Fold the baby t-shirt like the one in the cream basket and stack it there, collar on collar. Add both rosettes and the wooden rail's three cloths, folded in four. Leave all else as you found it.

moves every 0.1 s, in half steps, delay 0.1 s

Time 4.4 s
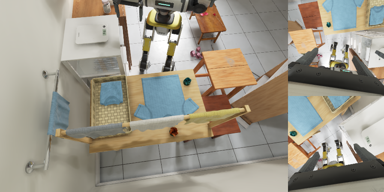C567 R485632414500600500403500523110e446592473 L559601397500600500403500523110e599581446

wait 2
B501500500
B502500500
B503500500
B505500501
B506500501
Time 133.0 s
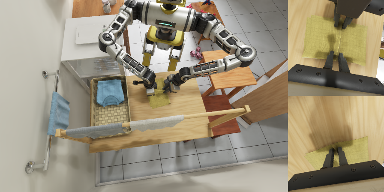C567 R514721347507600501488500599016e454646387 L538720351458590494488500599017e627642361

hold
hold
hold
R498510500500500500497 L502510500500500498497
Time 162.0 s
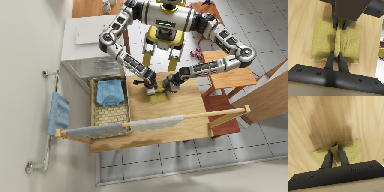C567 R515721347507600501488500599024e455646387 L538720352458590495488500599016e627643361

R500508502500500498497
hold
hold
hold
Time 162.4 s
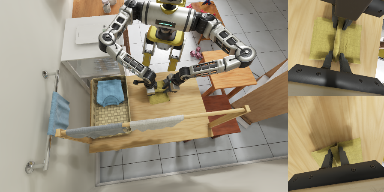C567 R515721347507600501488500599021e454647387 L538720352458590494488500599023e627643361

hold
R500506500500500500490 L502510500502500498490
R500506500500500500490 L502508500502500498490e496498499
R500506500500500500494e500492498 L502508500500500500491e498496502
R500504500500500500494e504490499 L502506498500500500493
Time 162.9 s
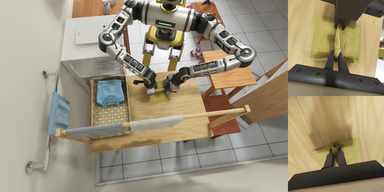C567 R515721347507600501488500599012e454647387 L538720352458590495488500599013e627643361

R500504500500498500494e502500498 L502506498500500498495
L502506500
hold
hold
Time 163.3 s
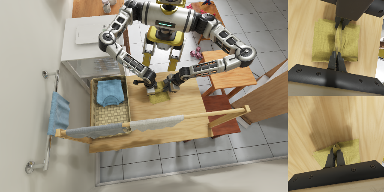C567 R515721347507600500487501599004e455646387 L538720352458591495488500599004e627642361

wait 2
R498492500 L502494498
R498476498498500500500 L502478498498500500500
R501456494494500501500 L501458496494500499500
R499444492492500501500 L501444494492500499500
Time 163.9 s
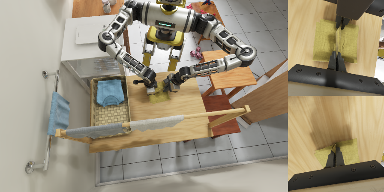C567 R515719347507600500487501599004e454644388 L538718351458591494488501599004e627641361

R500438488490502500500 L500438488490500500500
R499438484488502500500 L499436484487500502500
R500438480488500500500 L500438480487500502500e508466514
R498440477488500500500 L498440477487500502500e506470511
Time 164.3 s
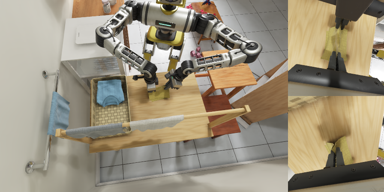C567 R515706344507599492488509599004e453637389 L538705349458590487488508599004e630636364

R496442475488500500500 L498444477487500502500e504474511
R494446477488500500500 L496448475486500502500e503480509
R484450477488500500500 L486450475486502502500
R474450475486500502500 L474450475487502502500
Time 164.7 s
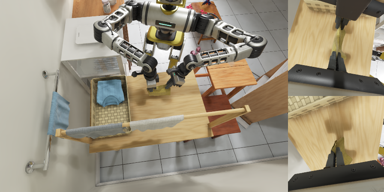C567 R514694340507598483488518598004e452631391 L537693344456587479488518598004e631630366

R464452475486500502500 L464452473487500502500
R454454474486502500500 L456452472486500502500
R448460473486502500500 L448458471485502503500
R444464472486500502500 L444464470485502503500
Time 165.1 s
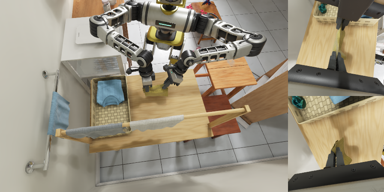C567 R507683334507596473488528595004e447627395 L530682338455584470488527595004e625625364

R446474472487500502500 L447474468487500504500e449480487
R446482470488500500500 L449482469487500502500
R449492469490502500500 L449490469487502502500
R449496467491502503500e486502512 L449496467489502502500
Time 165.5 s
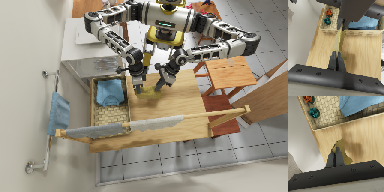C567 R495677328507593464488537592004e441627400 L518676332453580463489536592004e615622361

R449498467491502503500e488502510 L449498465491502503500
R447498464492500501500 L448498462493502503500
R445500464492500501500 L446498462491502503500
R446498462492502501500 L446498462491500503500
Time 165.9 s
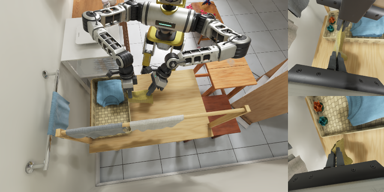C567 R484676321505591458489542590004e438628402 L507675324451577459490542590004e604622358

R446498462491502503500 L446498462491500503500
R446498462491502503500 L446498462491502503500e444508494
R447500464492502501500 L448500462492502501500e445506499
R447500466492500501500 L450498463492500501500
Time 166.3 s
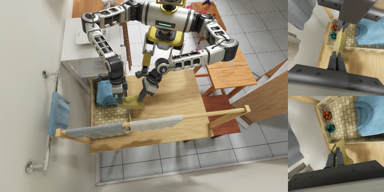C567 R472676312504588453489547587004e436631402 L495675316450574454490547588004e592625357

R449498467492500501500 L451500465491500503500
R453498467491502503500 L453500467491502503500
R457506470493502503500 L456506472493502503500
R458516472494500501500 L458514474494500501500
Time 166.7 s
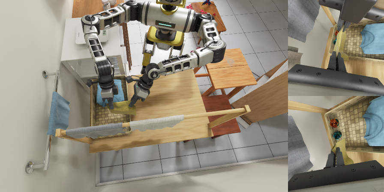C567 R461676305503585448490552585004e436633402 L484675308449570451490552585004e581628356

R462530475 L460530475494500501500
R461542477496502501500 L462542475
R463550477494502501500 L463550477496502501500
R465552480 L465550480494502501500
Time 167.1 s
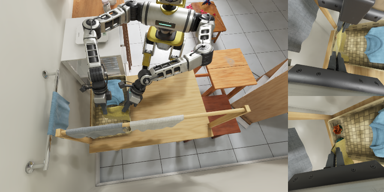C567 R452682300502583445490555583004e436638400 L475681302448568449490555583004e571635357

R471544483496500501500 L471542483
R480530486 L480530486e472520511
R489514494 L491514494
hold
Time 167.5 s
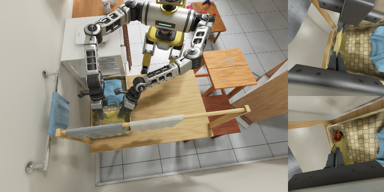C567 R446691296502582443489557581004e436644399 L469690299447567447490557582004e562642359

hold
hold
hold
hold
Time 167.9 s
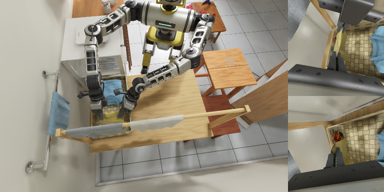C567 R446691296502582442489557581004e436644399 L469690299447567447490557582004e562642359

hold
hold
hold
hold
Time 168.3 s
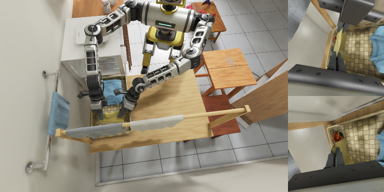C567 R446691296502582442489557581004e436644399 L469690299447567447490557582004e562642359

hold
hold
hold
hold
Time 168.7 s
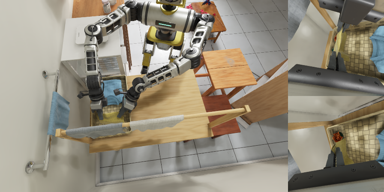C567 R446691296502582442489557581004e436644399 L469690299447567447490557582004e562642359

hold
hold
hold
R498506500496500499500 L500506500494500499500
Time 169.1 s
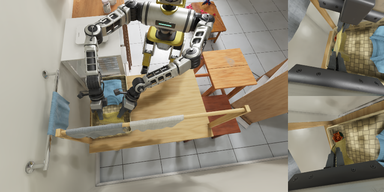C567 R446691296502582442489557581004e436644399 L469690299447567447490557582004e562642359

R498512500490500498500 L500512500490500500500
R498520500486500498500 L498518500486500500500
R500524498482500497500 L500522498482500499500
R500524500480500499500 L500524500480500497500
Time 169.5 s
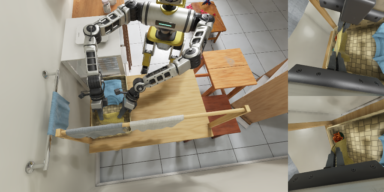C567 R446694296503577436490564577004e434646401 L469693298448562442490563577004e562642359

R500524502480500499500 L500524502480500497500
R501524506486500498500 L499524508486500498500
R500526510e490504512 L498526512
R497522516 L499522516
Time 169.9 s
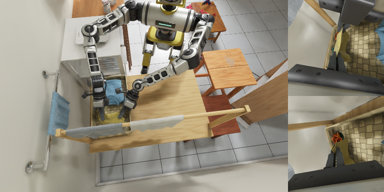C567 R446700296504569428492572568004e429650406 L469699299449556435492572569004e561644359

R499516520502500500500 L499516518502500500500
R498512524506500501500 L498512524506500501500
R496510526510500502500 L497510528508500501500
R497508530512500502500 L497510530510500502500
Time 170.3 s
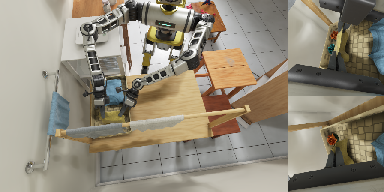C567 R445703301504571430491570570004e427649408 L468702304449558436491570571004e561645359

R495508530512500502500 L497508528512500502500
R496506524508500501500 L498506524510500500500
R499504516506500499500 L499504518506500499500
R498502510 L498502510
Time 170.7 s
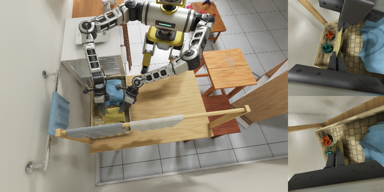C567 R444705306503576435490565575004e425648411 L468704309448562441491565575004e562645359

hold
hold
hold
R500504502504500501500 L500502502504498499500
R499508506510500502500 L499506506511498498500e495496503
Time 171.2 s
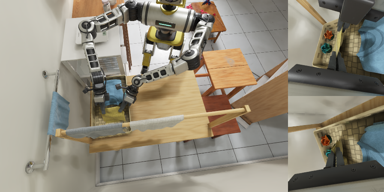C567 R444705307503577436491564576004e425648411 L467704310448562441491564576004e562645359

R499510508514500502500 L496510510517496497500
R496512510518500503500 L496514511519496495500
R496516511522500504500 L496518513521496496500
R498516510522500502500 L498518510521494496500
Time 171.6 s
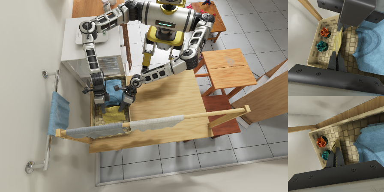C567 R444707309501584445490555583004e427648409 L467706312452571448490554583004e560645360

R499516506520500501500 L499516504521496496500
R498520502522500502500 L498518502523498496500
R498522500522500502500 L498522500523498498500
R498520498522500502500 L498522498521498498500
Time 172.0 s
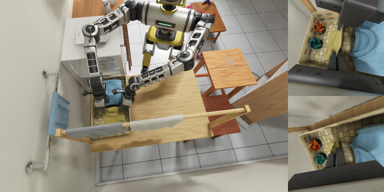C567 R443711310500591459489540591004e431648404 L466710313455580460489540591004e557650361

R498516500518500501500 L498516498516498499500
R500512500512500500500 L500512500513498498500
R498508500506500501500
L500502500502500500500
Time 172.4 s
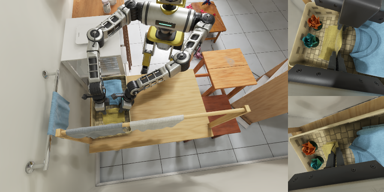C567 R443714310500595470489530595004e437650398 L466714313457585469489530595004e553655363

hold
hold
R499498504500500500506 L499500504500500500506
R499496506500500500516 L499498506500500500516
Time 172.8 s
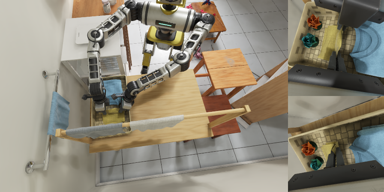C567 R443715310500596470488529595005e438650397 L466714313456584469488529595005e553655363

R499496508 L499496506
R499496508500500500508 L499496506500500500508
R499492508 L498490510
R498482510500500500506 L500482512500500500507
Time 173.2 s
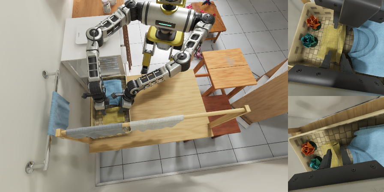C567 R443714312500595470488529595028e436649399 L466713315456584469489529595028e554654363

R500470512 L500470512
R500460512 L500460510498500500500
R499454508498500498500 L505454509e511460494
R497454504 L509454508498500500500
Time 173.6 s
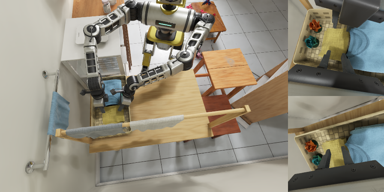C567 R442707314500595470489530595034e434646401 L466706317456584468488530595035e556650361

R500456502496498499500 L513454504
R500456500496498499500 L516456501496500499500
R502456498494500497500 L516458501494500499500
R504458499494500497500 L520458500494500497500
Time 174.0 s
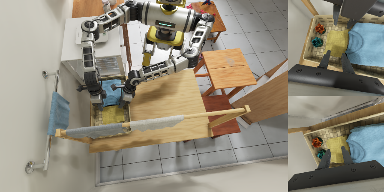C567 R442697314501595467488532594034e432642403 L469696318457583466489532594035e560642360

R506460499494500497500 L522458500494500497500
R509460497492500497500 L527460499492498497500
R509460497492498497500 L526462501492498499500
R509462497494498497500 L524462500494500499500e526462501
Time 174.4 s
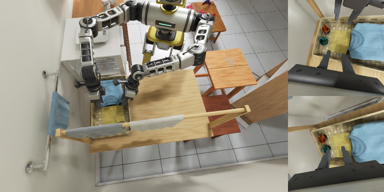C567 R444688314503593463489538592034e431639406 L474687318459582461488537592035e565636359

R507468497496500497500 L520468500496500499500e520470501
R504476499496500499500e499486506 L514476500496500497500
R502488500e499488504 L508490499
hold
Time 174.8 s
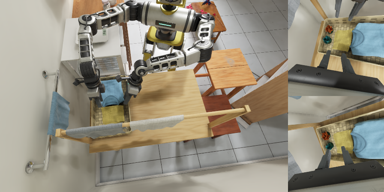C567 R445682314505591460489541591034e430636407 L478681318460582459489541591035e569629359

hold
hold
R509486495496500499500 L511484498498500500500
R520470491492500499500 L524468492494500499500
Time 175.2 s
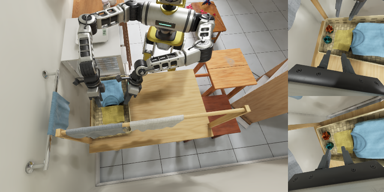C567 R445682314505591460489541591034e430636407 L478681318460582459489541591035e570629359

R531448487488500500500 L537448488490500498500
R537436484484500499500 L545436486488500498500
R540428483482500499500 L551428485486498498500
R542428481482500499500 L552428483487498496500e543458510
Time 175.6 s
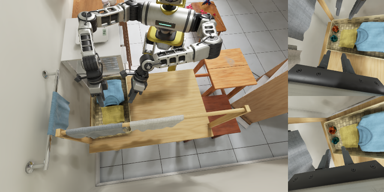C567 R452670311505587450489550586034e431632407 L487669315461579452489548587035e577624359

R542430481482502499500 L552430483487498496500e541460511
R542432481482502497500 L552432483487498496500e543466512
R544438481482500497500 L554438481486500498500e545472512
R545444477482500499500 L554442479488500498500
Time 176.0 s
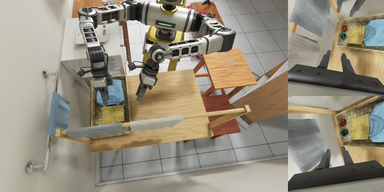C567 R461655307506579439491561579034e434627407 L498654312464574444490557582035e586615361

R547450476482500499500 L557450475489498496500
R552456472482500499500 L560456472489498496500
R553462467484500499500 L565462467488500498500
R558464461482500499500 L567464463488500498500
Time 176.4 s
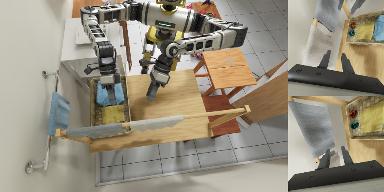C567 R471645301507571429491571570034e438623404 L511644306466570437491564576035e596612363

R560468460482502499500 L568466457490498498500e547496508
R560468460482502499500 L568468457490498498500e545498510
R562470458482500499500 L571470456488500498500e545502510
R560472458482500497500 L569472455488500498500
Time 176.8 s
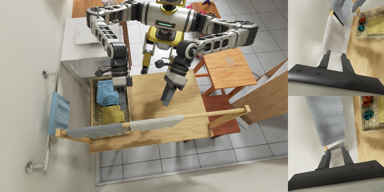C567 R484637292507561421492579560034e447621399 L526636297467565432491570571035e607611365

R547476466486500498500 L555474465492498499500
R532482477490500500500 L539482476494498499500
R516490489 L520490489
hold
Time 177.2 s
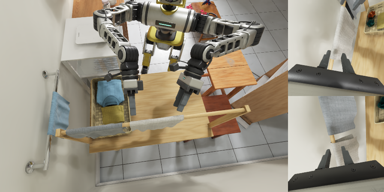C567 R494633286507553416493585553034e455620394 L536632290468561428492574567035e614613366

hold
L498500500
hold
R501502496 L501504494
R502506490 L502510488
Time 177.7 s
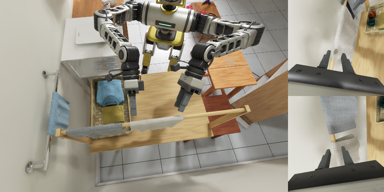C567 R494633286507553416493585553034e456620394 L537631290468561428491574566035e615613366

R503510484 L501516482
R501512480 L502520478
R501512480 L502520476
R501512480 L502520476
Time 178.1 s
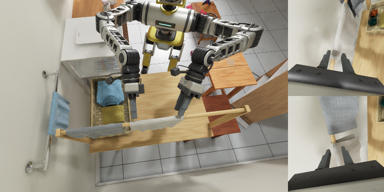C567 R494634283507553416493585553034e458622392 L537634287468561428492574567035e614615365

R501512480 L502520476
R500512478 L502520476
R502512478 L502520476
R502512478 L502518478
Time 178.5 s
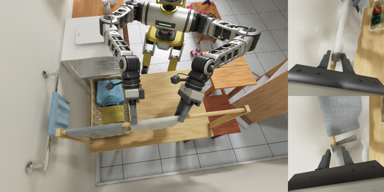C567 R494637278507553416493585553034e463624389 L538639282468561428491574567035e613618363

R503510484 L501516482
R502508488 L502512486
R499506496 L501506494
R500506502 L500506502
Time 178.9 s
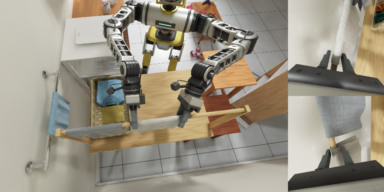C567 R495639275507553416493585553034e467626387 L538642277468561428492574567035e612620361

R499506504 L499506506
R499504504 L501506504e502494502
L500502502
L500500502
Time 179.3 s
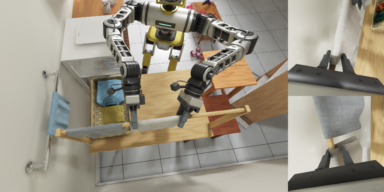C567 R495641275507553416493585553034e465627387 L538643278468561428491574566035e612620362

R500502500
hold
hold
hold
